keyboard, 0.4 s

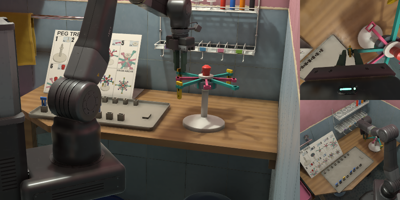R 119 416 1665, 3 100 -3, 66 -4 -75, 24. Base. Camera 609, 0 31 95, 100 -1 0

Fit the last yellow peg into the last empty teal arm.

> a15 r24 s1 e1
